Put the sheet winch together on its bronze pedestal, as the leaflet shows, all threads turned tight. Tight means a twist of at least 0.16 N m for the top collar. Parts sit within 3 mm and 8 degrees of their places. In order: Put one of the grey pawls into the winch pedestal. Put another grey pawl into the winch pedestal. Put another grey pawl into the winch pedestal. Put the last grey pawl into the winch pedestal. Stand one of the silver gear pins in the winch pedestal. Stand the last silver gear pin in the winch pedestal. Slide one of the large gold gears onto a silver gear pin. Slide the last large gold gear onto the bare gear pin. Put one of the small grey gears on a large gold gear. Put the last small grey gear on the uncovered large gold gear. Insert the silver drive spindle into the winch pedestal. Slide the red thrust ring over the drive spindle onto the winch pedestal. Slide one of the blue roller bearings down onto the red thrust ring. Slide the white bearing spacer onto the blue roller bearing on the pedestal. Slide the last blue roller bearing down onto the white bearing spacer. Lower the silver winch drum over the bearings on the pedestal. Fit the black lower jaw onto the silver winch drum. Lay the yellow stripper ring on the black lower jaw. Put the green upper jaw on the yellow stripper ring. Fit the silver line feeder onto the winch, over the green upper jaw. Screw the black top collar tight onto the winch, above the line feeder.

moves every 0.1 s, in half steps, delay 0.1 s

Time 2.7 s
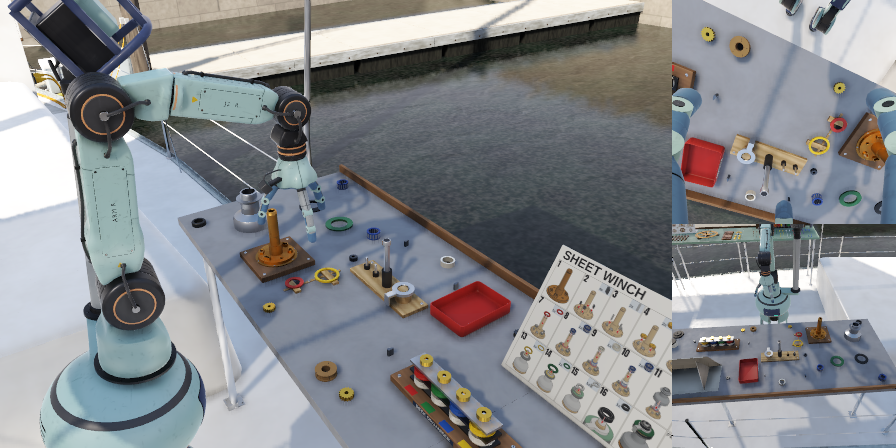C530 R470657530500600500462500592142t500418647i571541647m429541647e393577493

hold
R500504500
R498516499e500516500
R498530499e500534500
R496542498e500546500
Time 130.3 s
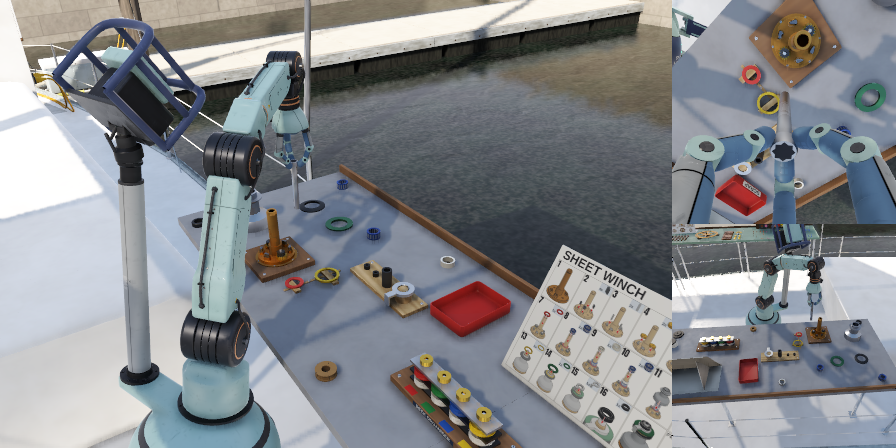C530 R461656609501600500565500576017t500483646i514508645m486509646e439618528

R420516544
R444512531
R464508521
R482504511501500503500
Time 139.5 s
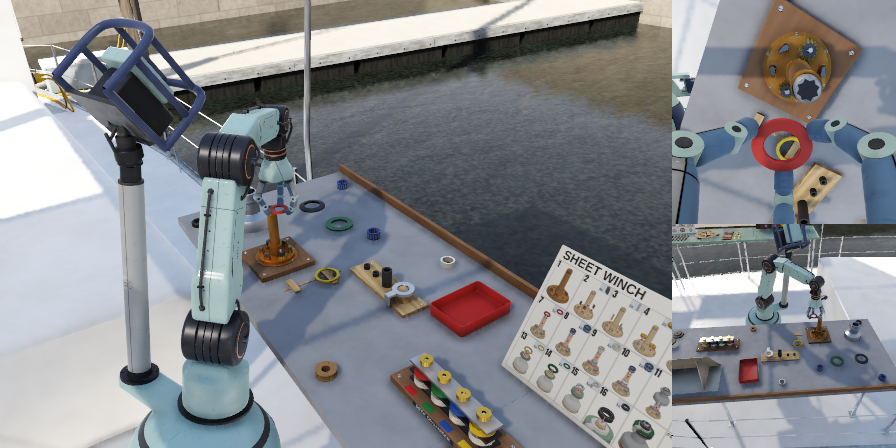C530 R450689610497600499589503546046t500467647i525515646m473516646e437616523

R472506546501496498500
R474514541501496498500
R482514529
R490508513500498500500
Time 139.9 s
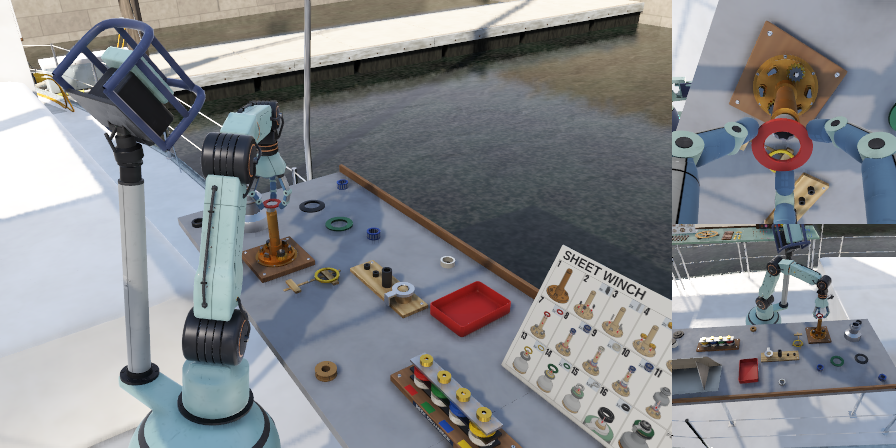C530 R444690619498600499588502548047t500468647i526515646m473516646e437619531

hold
R500500500
hold
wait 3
R497514501
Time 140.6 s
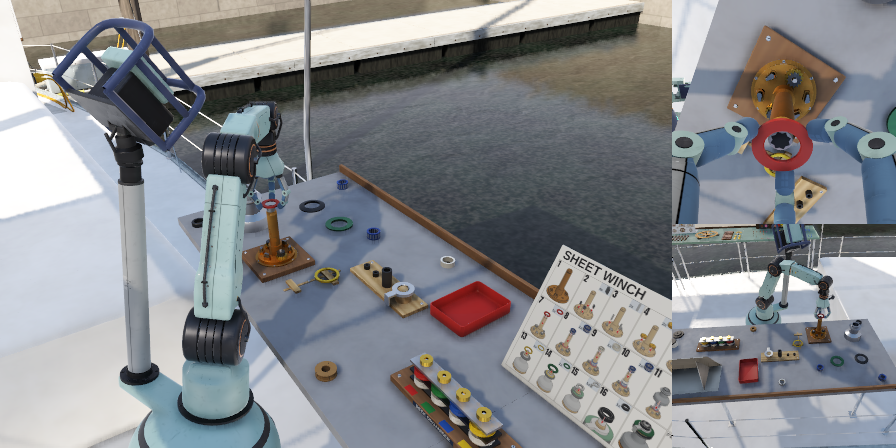C530 R444691620498600499588502548047t500468647i526515646m473516646e437620533

R496526500501500498500
R498526499
R504518497
R504516497
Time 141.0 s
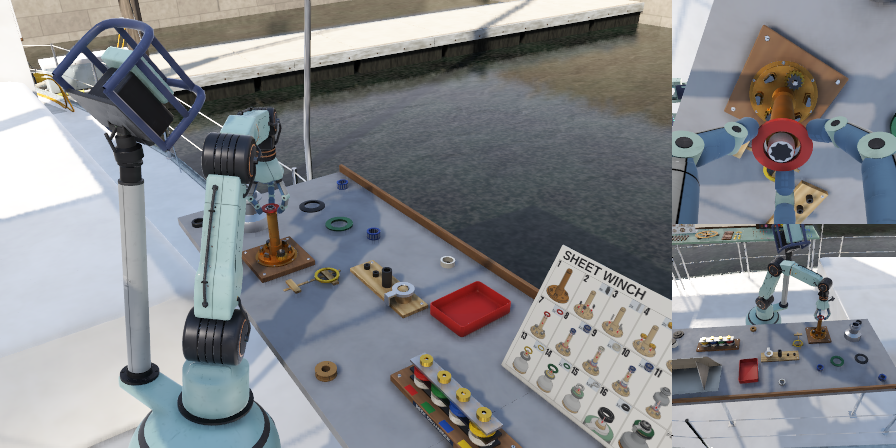C530 R443694620499600500588501548047t500468647i526515646m473516646e437620533

R500522500
R500540500
R502558501
R500564500
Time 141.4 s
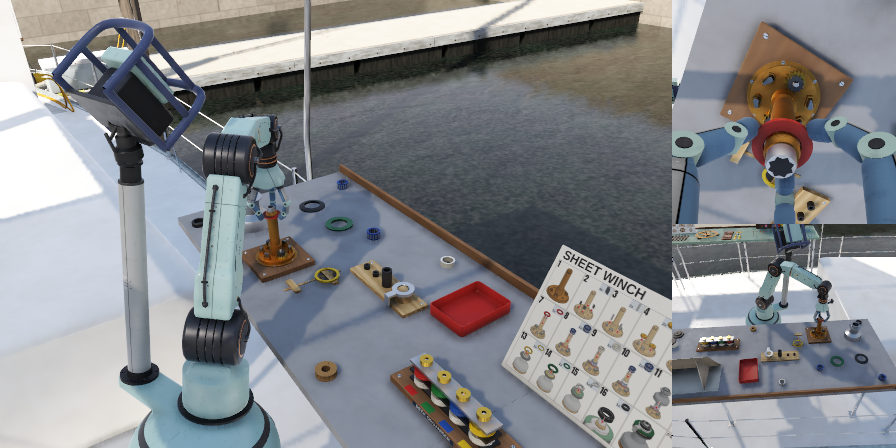C530 R444701619499600500588501548047t500468647i526515646m473516646e437621534

R500562500
R500550500
R500532500
R500516500
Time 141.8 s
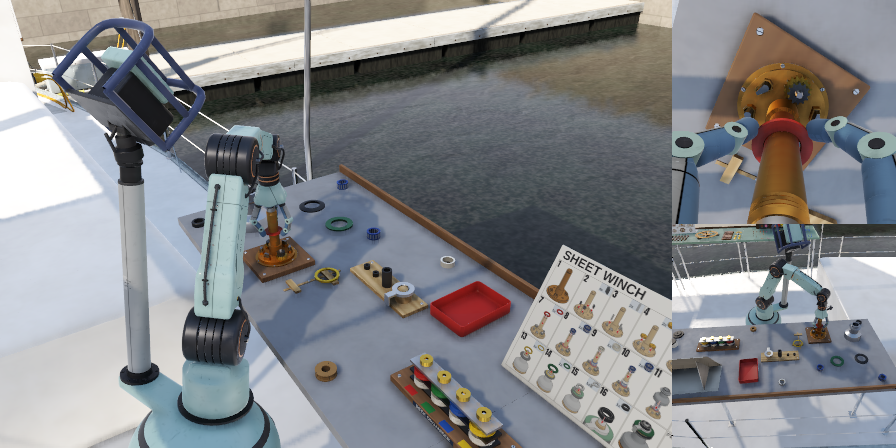C530 R444714619499600499588501548047t500468647i526515646m473516646e437622537

hold
hold
Ri490494497
Rt500508498i492496498m508495498
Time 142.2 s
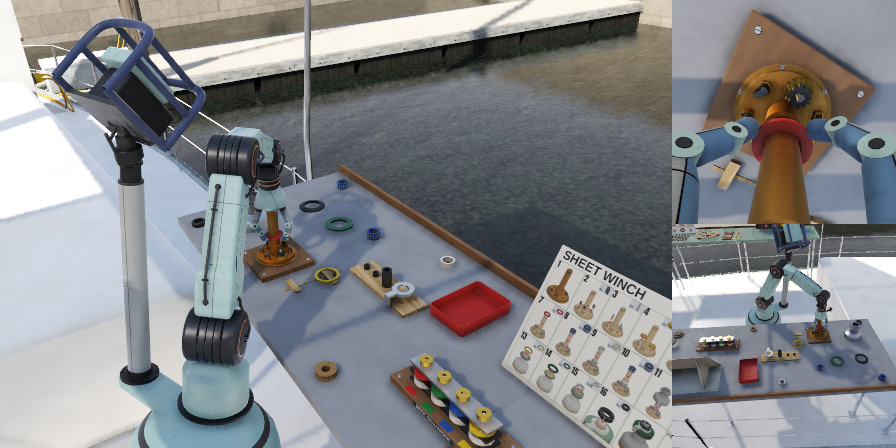C530 R444716619499600500588501548047t500468647i526515646m473516646e437622538

Rt500503499i497498499m503498499
Rt500499500i501500500m499500500
Rt500496500i503501500m497502500
Rt500495500i504502500m496502500
Rt500495500i505503500m496502500
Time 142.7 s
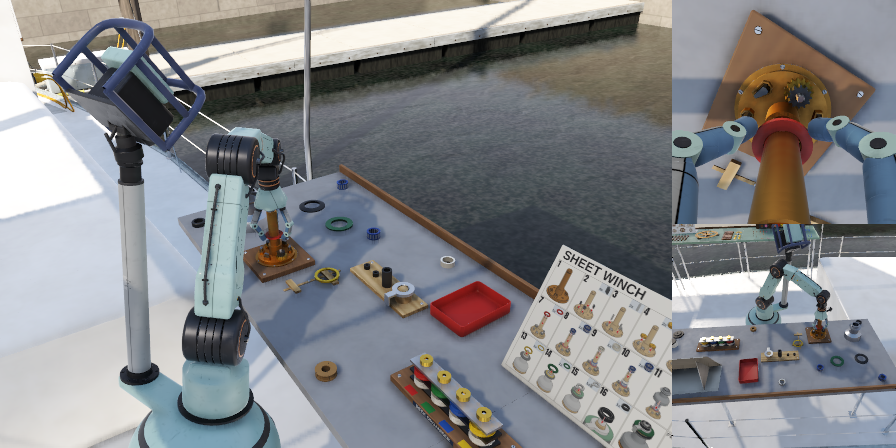C530 R444716619499600500588501548051t500466647i528516647m471517647e437622538

Rt500498500
hold
Rt500501500
hold
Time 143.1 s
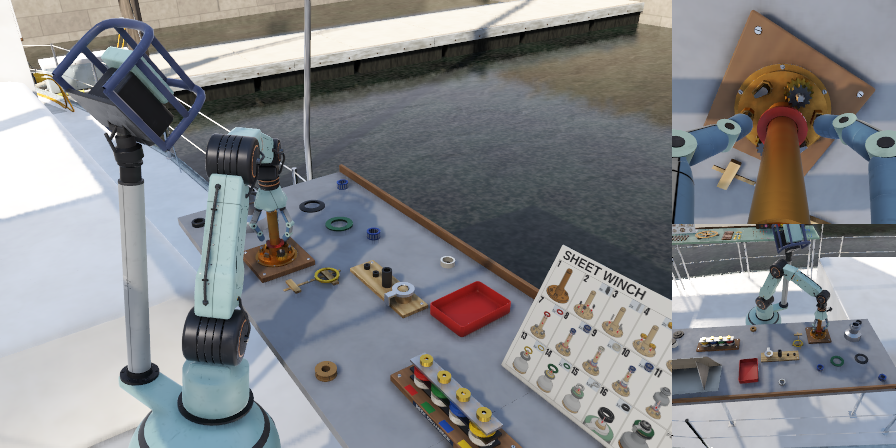C530 R444716619499600500588501548060t500461647i532519647m468519647e437622538

hold
R506486496499498502500t500495500i504502500m496502500
R518472491497498501500
R543474483495496502500
R570488482493494501500t500499500i502501500
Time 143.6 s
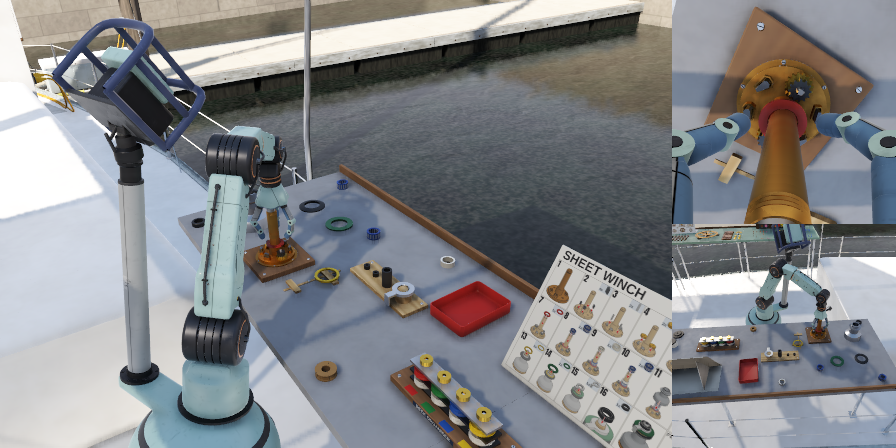C530 R445713618498600499587502549066t500459647i535520647m465521647e438622536

R591508498m499500500
R601522516501498498500
R604530529504500497500
R598534532504504495500
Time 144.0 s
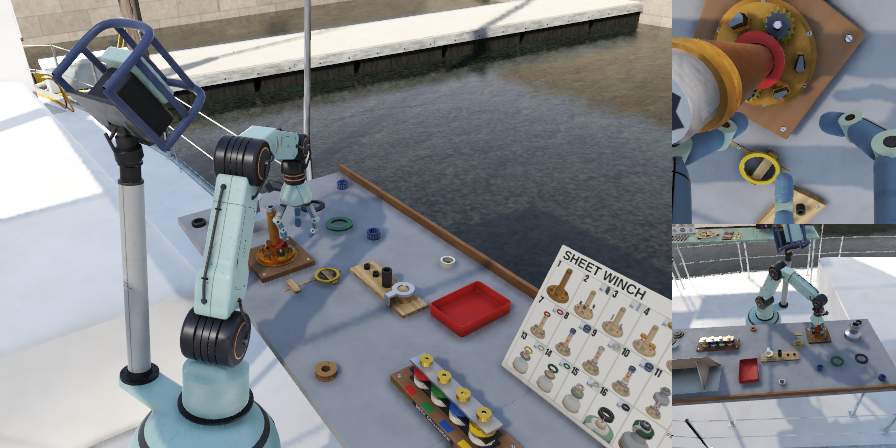C530 R461713617498600496586504552068t500458647i536521647m464521647e443624539

R590536533504504495500
R575530528504502497500
R554520521504502497500
R533512513
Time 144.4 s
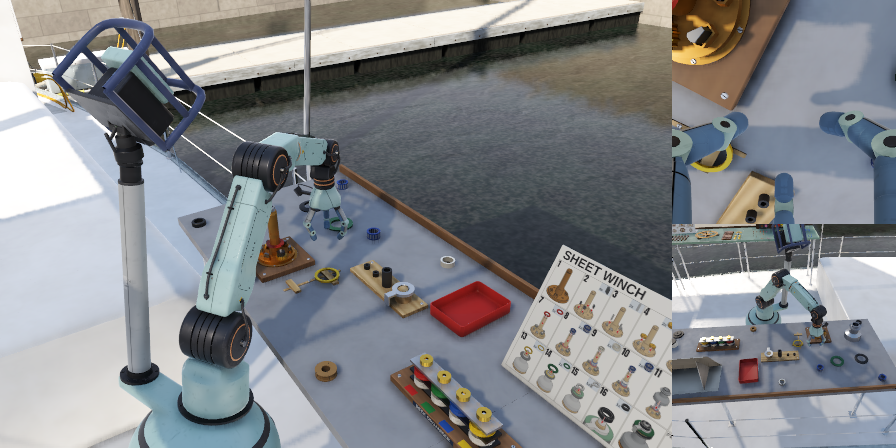C530 R484720624499600499587501550068t500458647i537521647m464521647e451632548

R517506506503502499500
hold
R500500500
hold
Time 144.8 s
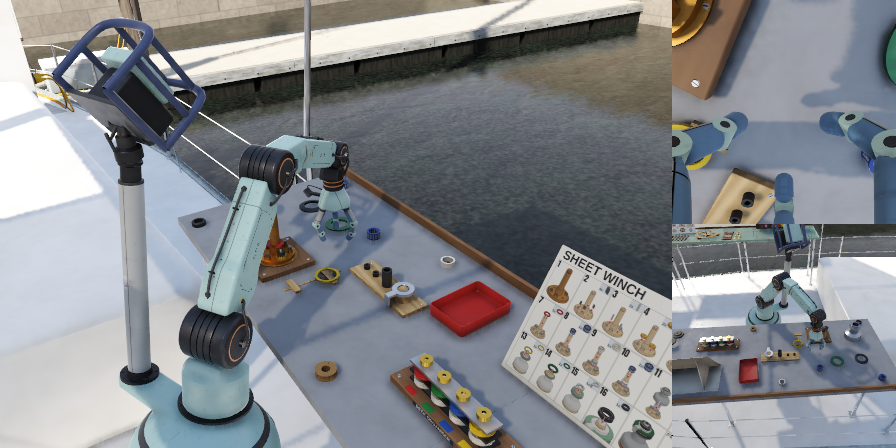C530 R488722626500600500587500549068t500458647i537521647m464521647e453635549

hold
B501502500
B502505500
B505508500
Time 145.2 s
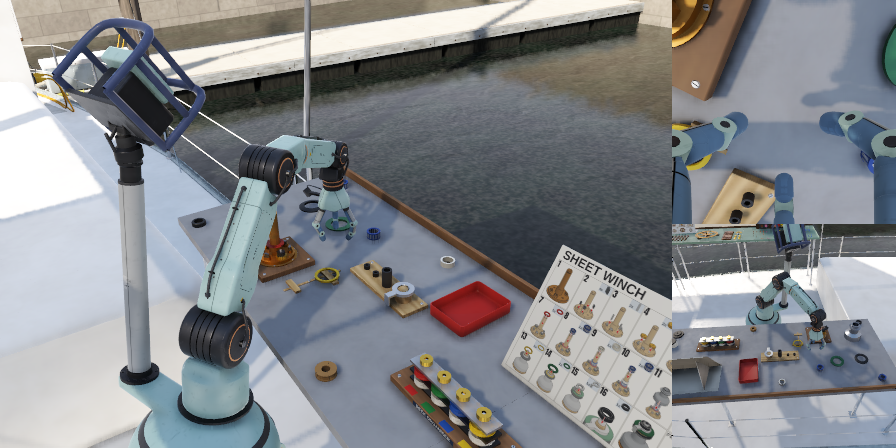C530 R488722626500600500587500549068t500458647i537521647m464521647e453635550

B507511500
B509515499
B511518499
B512521500
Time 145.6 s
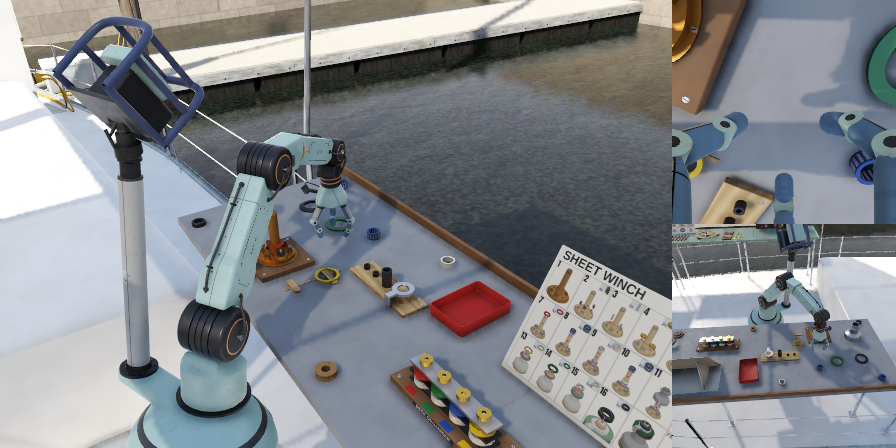C530 R486722632500600500587500549068t500458647i537521647m464521647e451634555

B514523500
B516526500
B517528499
B518530499
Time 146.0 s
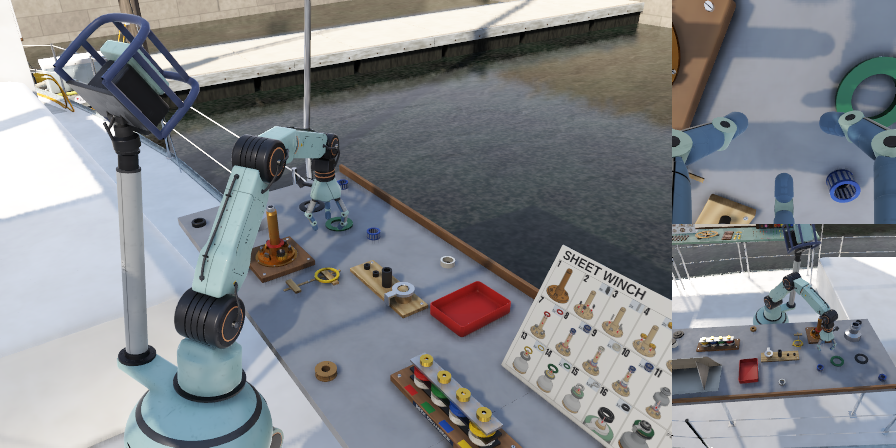C530 R482722644500600500587500549068t500458647i537521647m464521647e447634566

B520532500
B521535500
B521536499
B522537499
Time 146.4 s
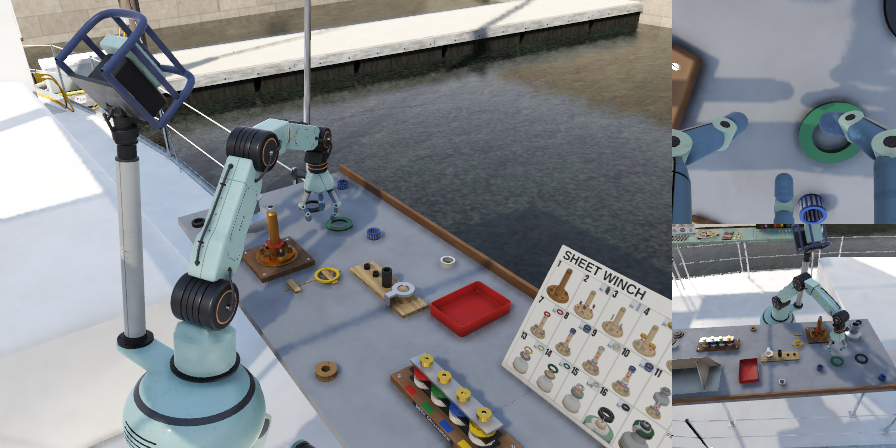C530 R477722657500600500587500549068t500458647i537521647m464521647e441634581

B523537500
B523538500
B523539499
B523539499
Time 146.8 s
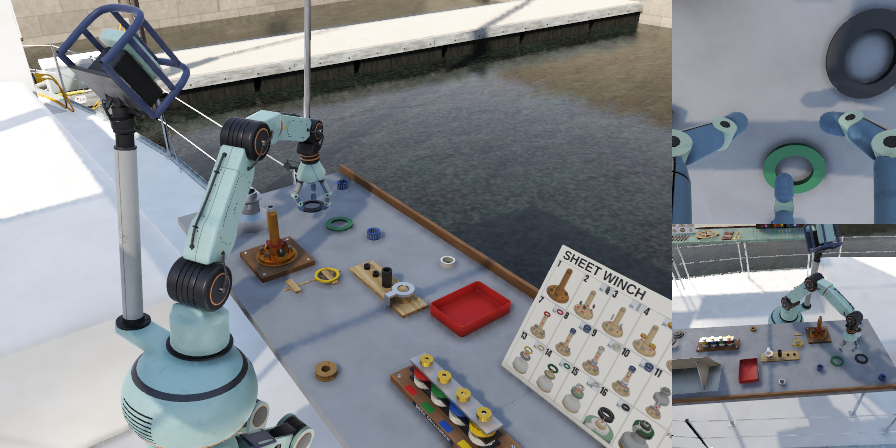C530 R470722678500600500588500548068t500458647i537521647m464521647e435634599

B523538499
B523537499
B523538500
B522536500
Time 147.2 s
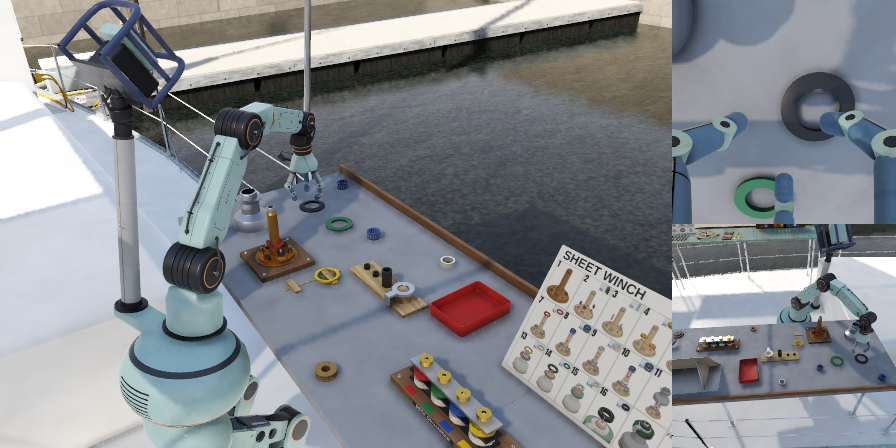C530 R464722694500600500588500548068t500458647i537521647m464521647e428635618

B521535499
B520533499
B519532500
B518529500
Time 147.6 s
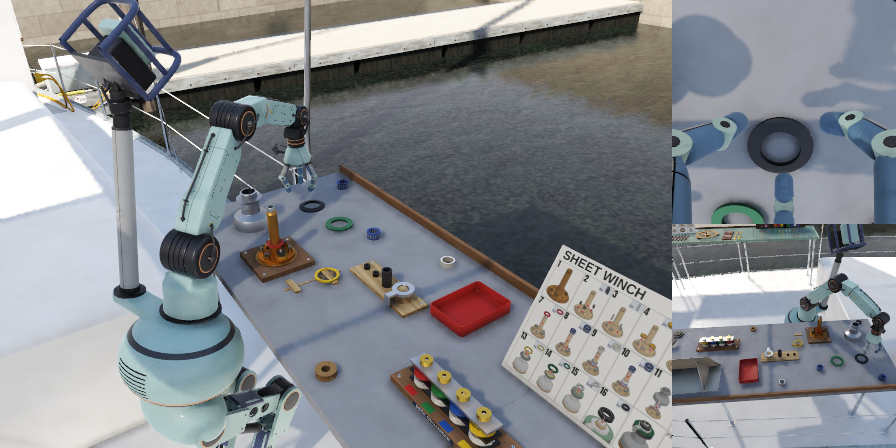C530 R458722711500600500588500548068t500458647i537521647m464521647e422635635

B516527499
B514524499
B513521500
B511519500
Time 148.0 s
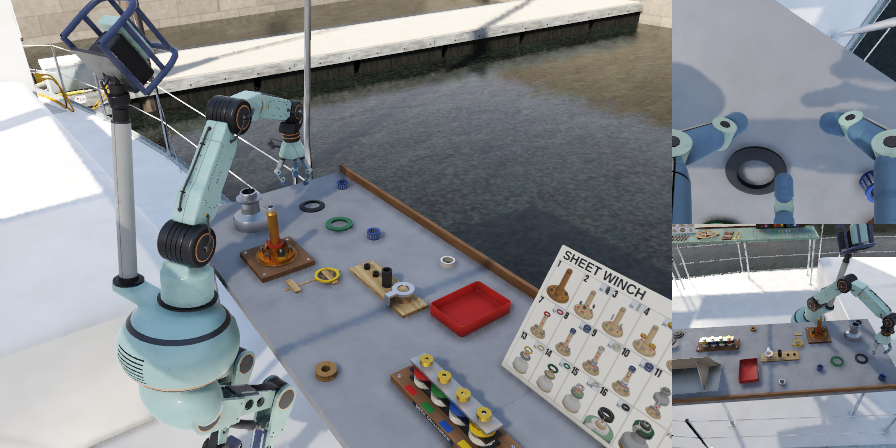C530 R453722725500600500588500548068t500458647i537521647m464521647e417635648

B510516500
B508513500
B506510500
B504506500
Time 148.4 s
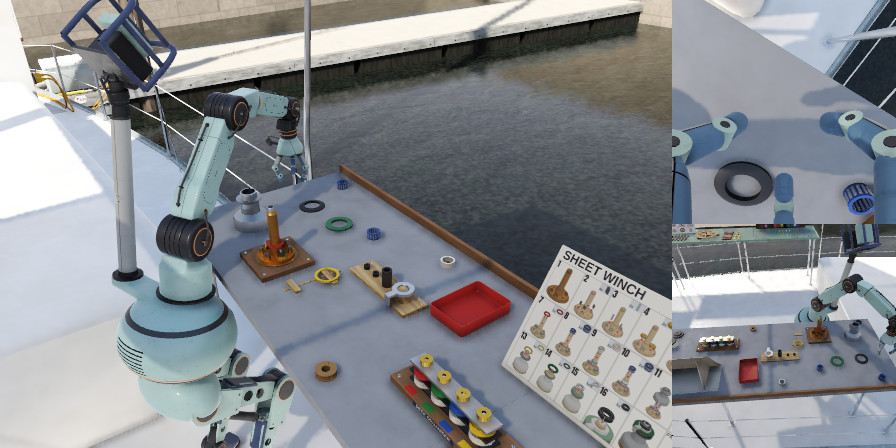C530 R450722733500600500588500548068t500458647i537521647m464521647e414635656

hold
hold
hold
hold
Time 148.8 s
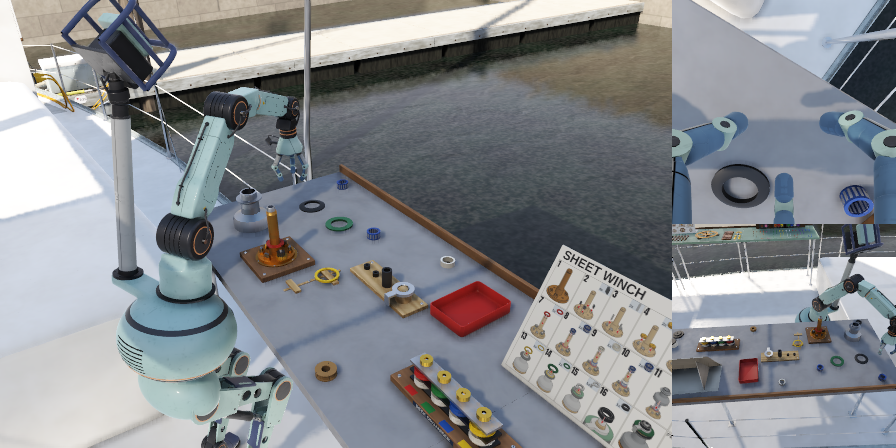C530 R450722734500600500588500548068t500458647i537521647m464521647e414635658

hold
R523500502
R552500507
R581500511503500499500
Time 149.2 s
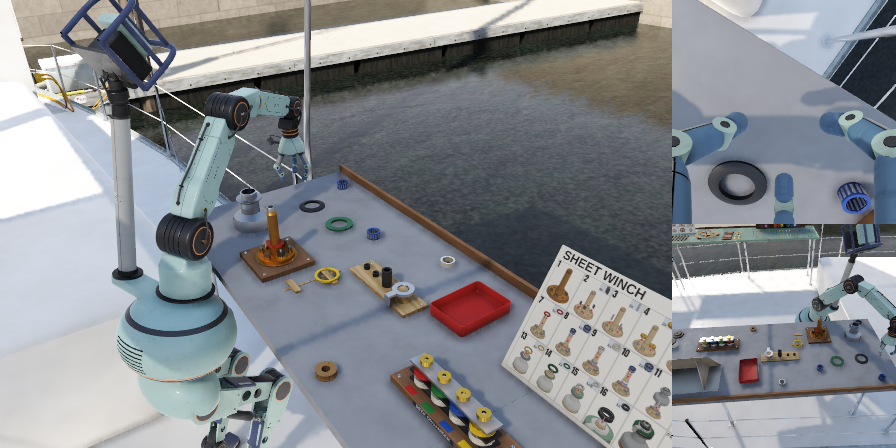C530 R452722734500600500588500548068t500458647i537521647m464521647e415635658

R601502514
R615506514503500499500
R619512514504500497500
R609518513504500497500
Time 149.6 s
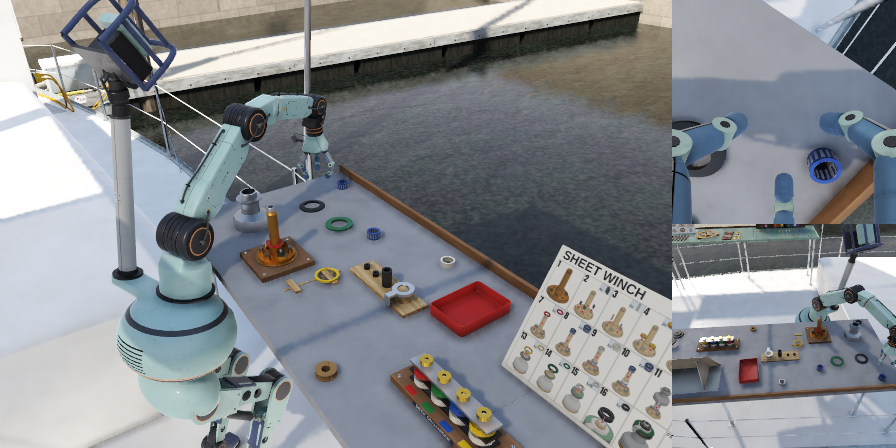C530 R473723736500600502588499548068t500458647i537521647m464521647e425646664

R590520511
R566518509503500499500
R543514507
R521508503
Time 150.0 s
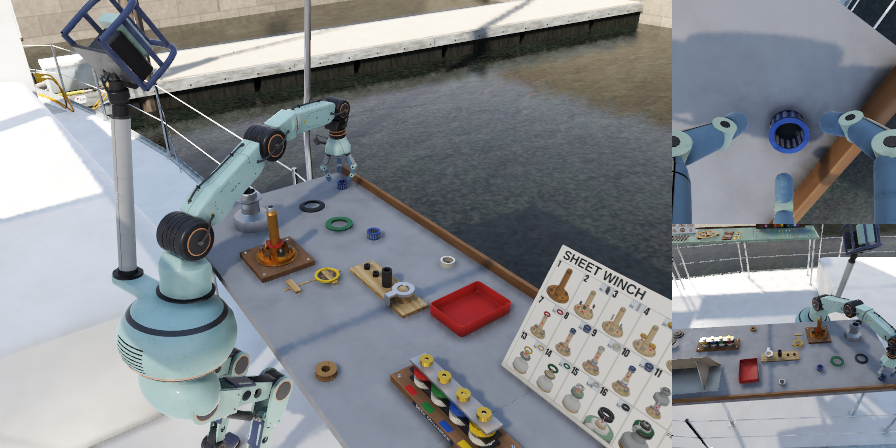C530 R494727739500600504588498548068t500458647i537521647m464521647e437664669

hold
R499500502501500498500
hold
R500500500
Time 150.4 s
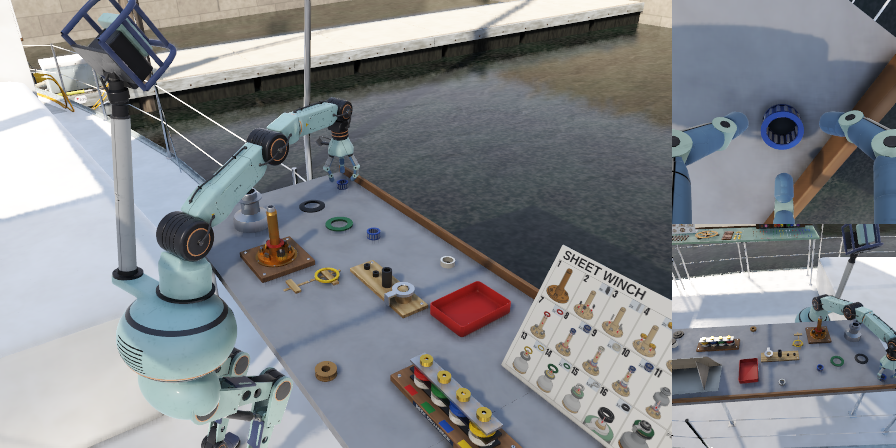C530 R495728739501600504588497548068t500458647i537521647m464521647e438668670

R500502500t500505500i495497500m504497500
R499514502
R498528504500498500500t500505500m504498500
R498530504t500504499i496498499m505498499
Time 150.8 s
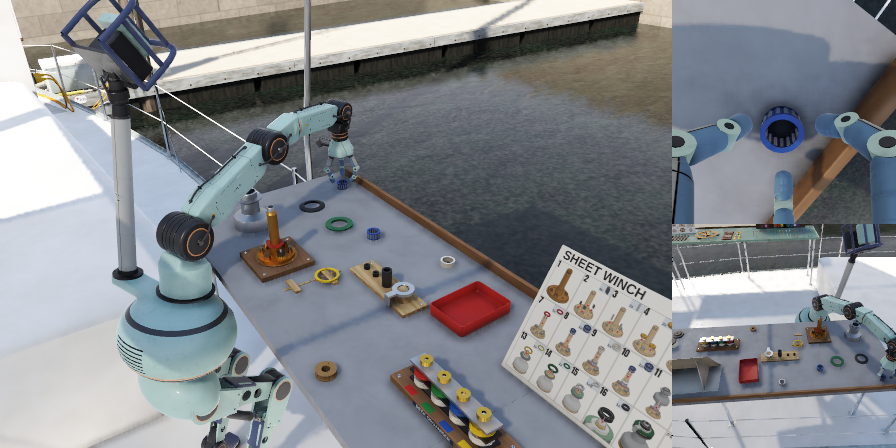C530 R495730739501600504588497548060t500462647i533519647m467519647e438668670

R499526502t500501500i499500500m501500500
R500514500t500501500m501500500
hold
hold
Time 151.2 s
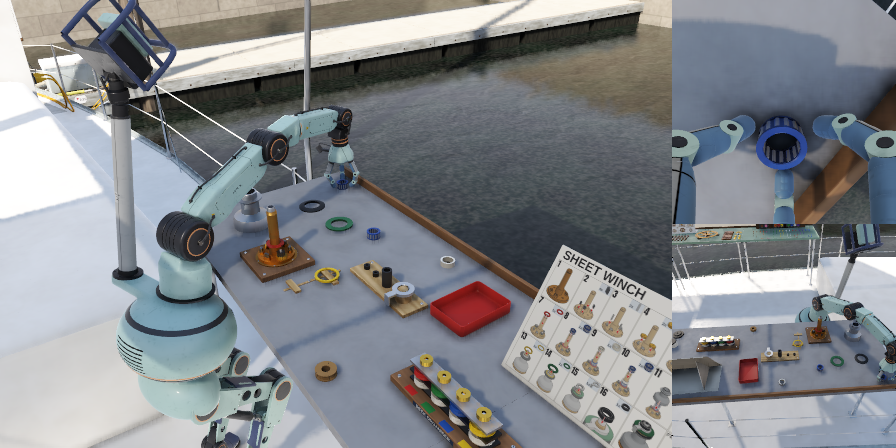C530 R495734740501600504587497549056t500464647i531518647m469518646e438668670

R500502500t500505500i496497500m504497500
R498502499500502500500
Rt500505500i495497500m504497500
Rt500505500i495497500m504498500
Rt500505500i495497500m504498500
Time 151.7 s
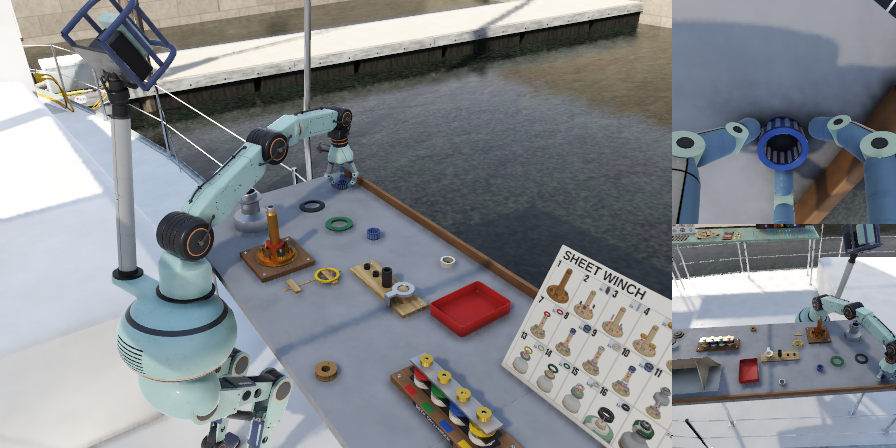C530 R495734739501600504588497548047t500469647i528516647m473516646e438668670

Rt500505500i495497500m504498500
Rt500500499i495497500m499500500
Rt500503499i497498499m503498499
Rt500507498i492496497m509495497
Rt500510497i491495496m512493496
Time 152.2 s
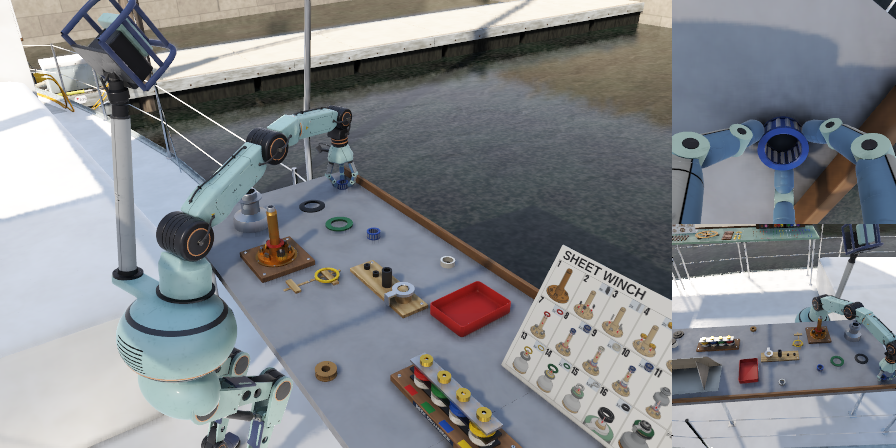C530 R495734739501600504588497548040t500472647i523513647m474515647e438668670

Ri491495496
Rt500508497
R501496498
R496480494
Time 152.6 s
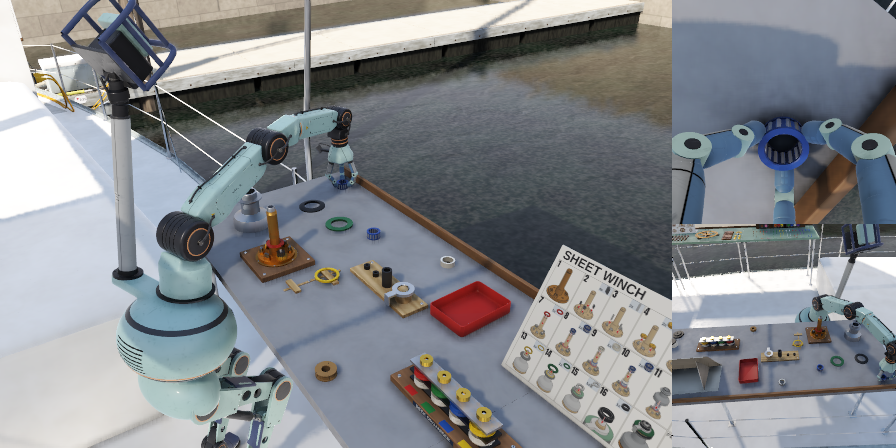C530 R495734739501600504588497548038t500474646i522513647m476515647e438668670

R491460487498500499500
R476452471496500500500
R465456457495500502500
R468466461495500502500
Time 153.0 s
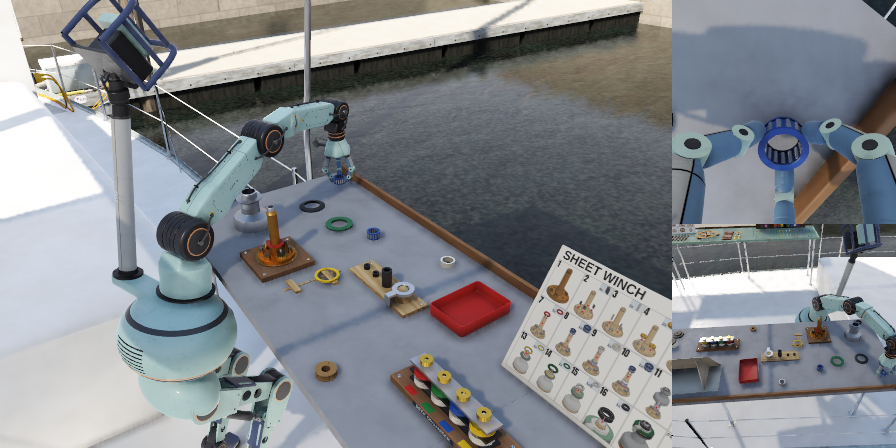C530 R492728736501600503588498548038t500474646i522513647m476515647e436660667

R478478472t500509497i489493495m512492495
R489490486t500508497i491494496m511493496
R497496496499500502500i491495496m510493496
R500500500
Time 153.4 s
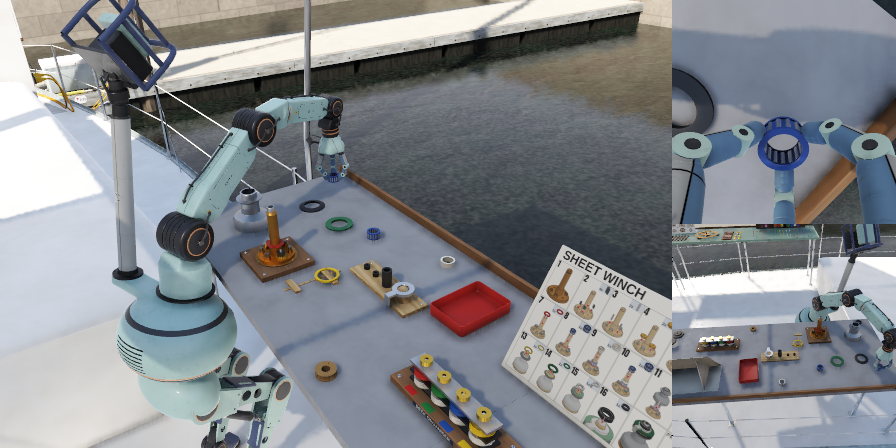C530 R487722730501600501588499548037t500474647i522513646m476514647e431650662

hold
hold
B499497500
B496493500
B494488500
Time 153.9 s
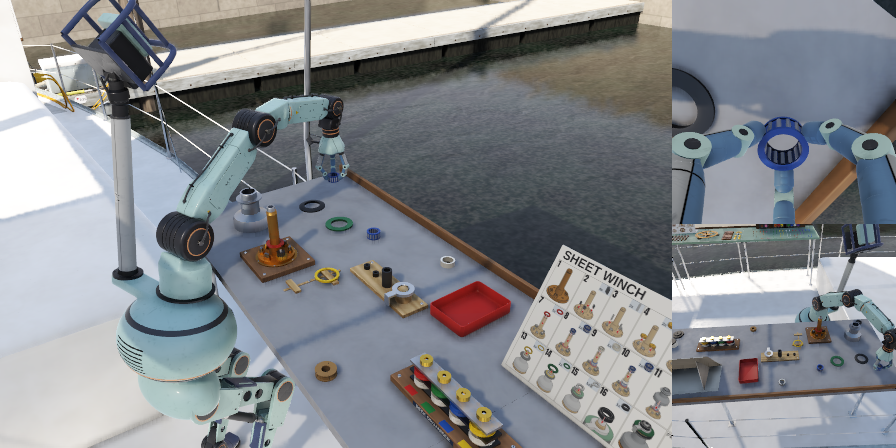C530 R487722729500600500588500548038t500474646i522513646m475514647e432650662

B492483500
B490478500
B487474500
B485471500
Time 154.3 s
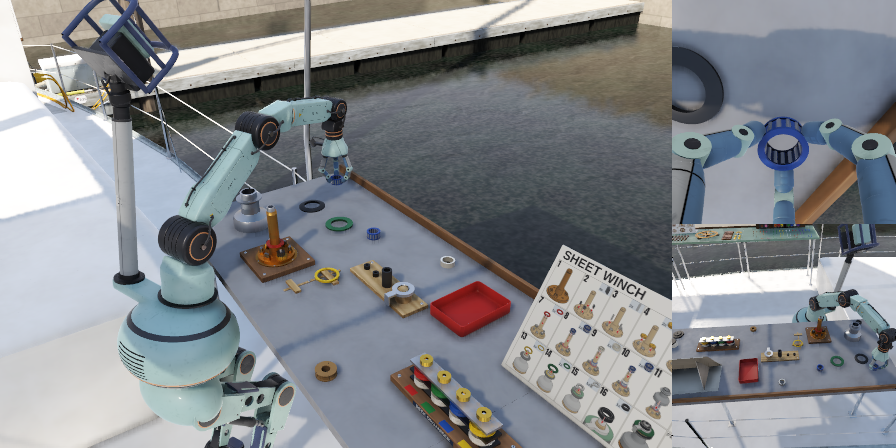C530 R490722723500600500588500548038t500474646i522513646m475514647e435650655

B485469499
B484466499
B483465500
B482463500
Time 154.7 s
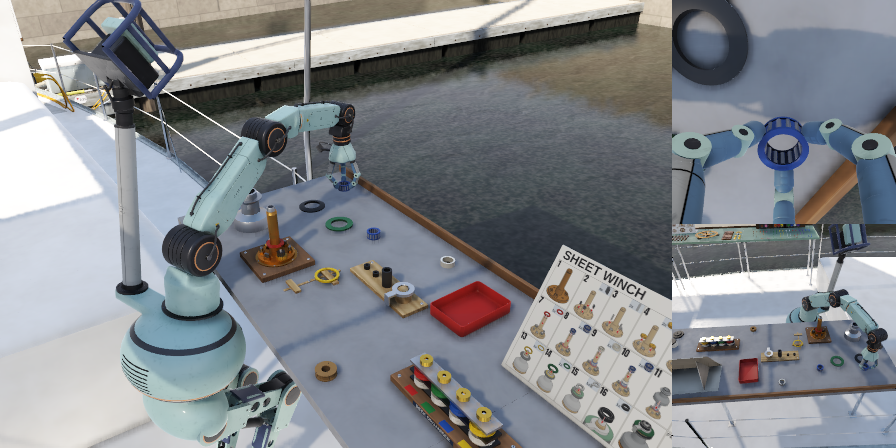C530 R497722708500600500588500548038t500474646i522513646m475514647e442650641

B481463500
B482464500
B483464500
B484467499
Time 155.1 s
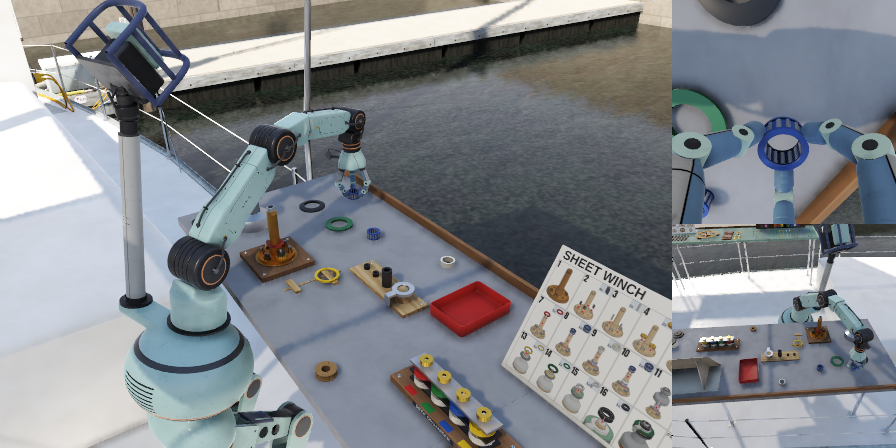C530 R504722692500600500588500548038t500474646i522513646m475514647e449650625

B485469499
B486472500
Ri492494497 B488476500
B490480500
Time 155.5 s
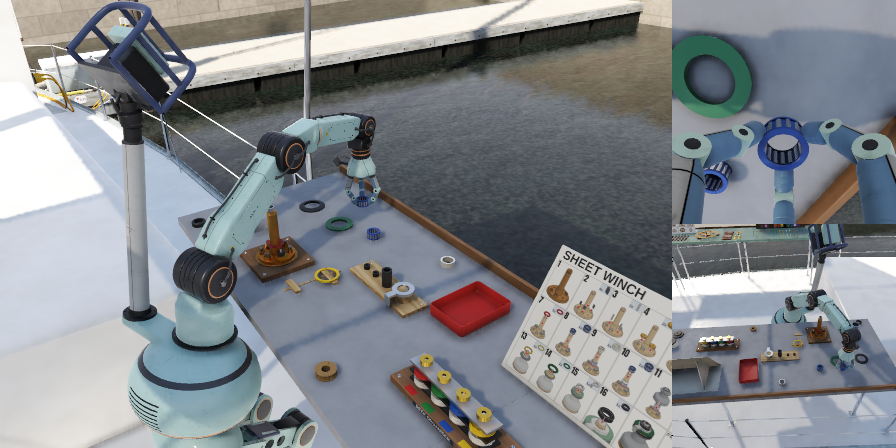C530 R511722679500600500588500548038t500474646i522513646m475514647e456650611

B492484500
B495489500
B498494500
hold
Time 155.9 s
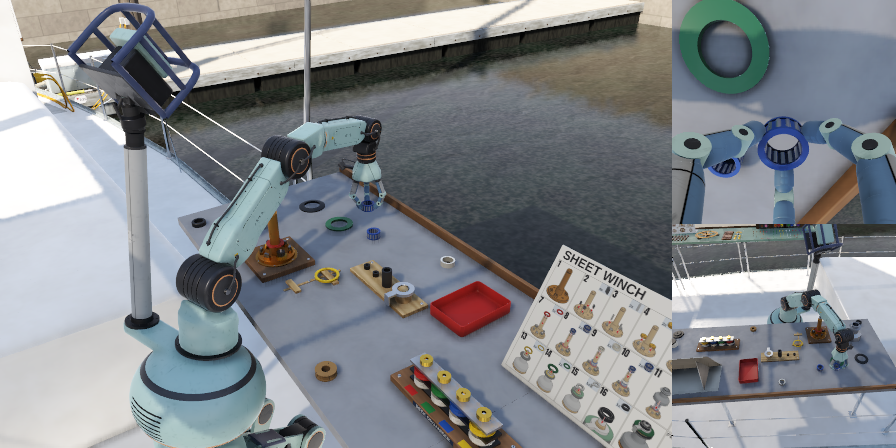C530 R515722670500600500588500548038t500474646i522512647m475514647e459650604

R499500502
hold
hold
hold
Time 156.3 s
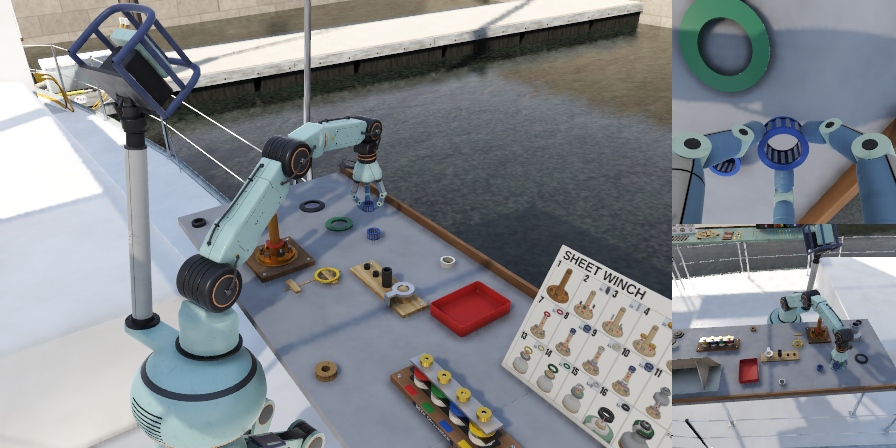C530 R515722670500600500588500548038t500474646i522512647m476514647e459650603

R490482493
R479462484
R464438472
R453422465
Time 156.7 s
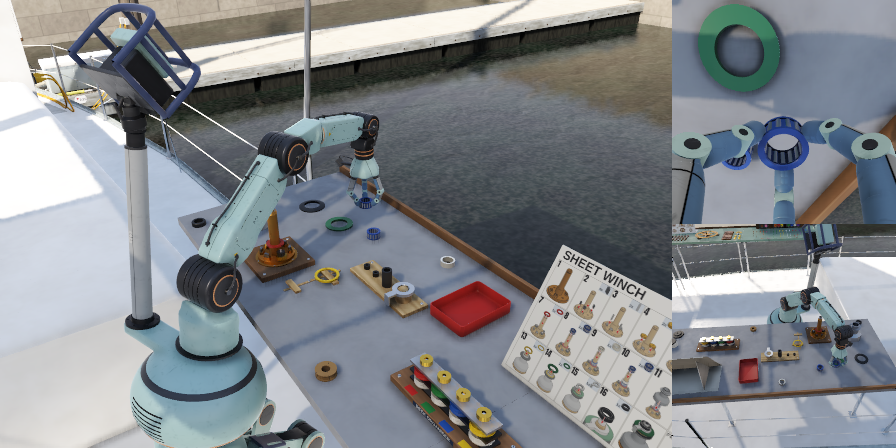C530 R513718669500600500588500548038t500474646i522512647m476514647e457646601

R444416459i491495496m511492495
R441418457502500501500t499510497i490494496m512491495
R436420453t499511496i488493495m513490494
R432426448m514490494
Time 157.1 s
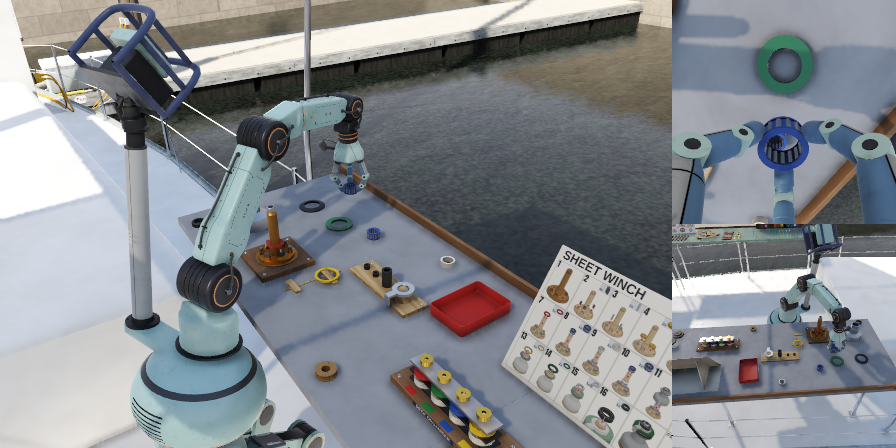C530 R499698659501600502588499548037t500473647i522512646m476514646e447631590

R428434446
R422444444
R416458439500500500500
R411472434502500501500
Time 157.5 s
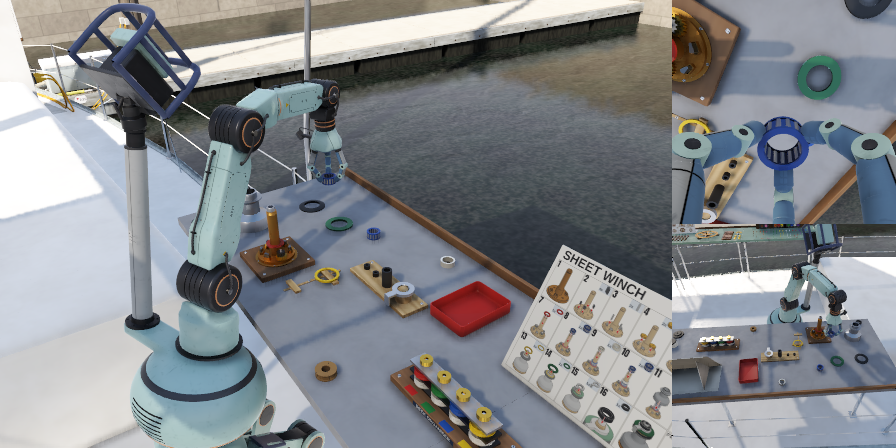C530 R482685647501600502588498548037t500473647i522512646m476514646e434619576

R411488434
R410498434
R408506433
R410512434
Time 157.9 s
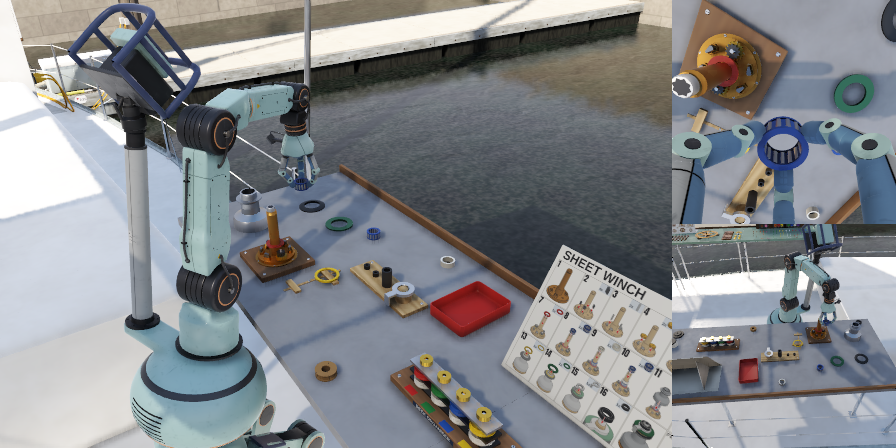C530 R465682635501600503588497548037t500473647i522512646m476514646e422612556

R420516440501500503500
R434518452
R453516467
R470512479
